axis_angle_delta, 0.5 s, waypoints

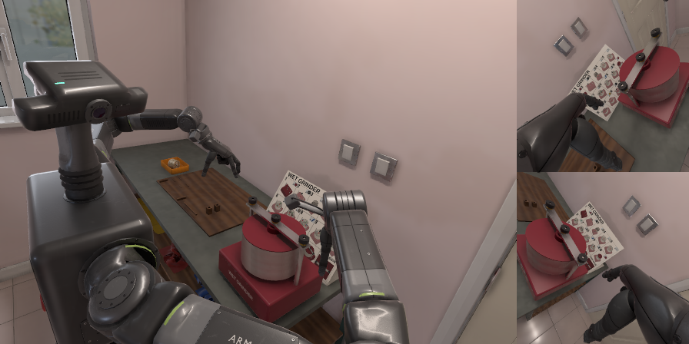R 445 -232 346, 0 0 -100, 87 50 0, 96, tips 15 -12 123, 24 105 124, 6 107 126, -10 40 66, -21 39 60. L 433 267 347, 0 0 -100, -89 46 0, 96, tips 15 12 123, 24 -105 125, 6 -106 125, -10 -40 66, -21 -39 59. Base. Camera -46 -549 812, 56 71 -43, 80 -59 8

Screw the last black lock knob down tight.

done
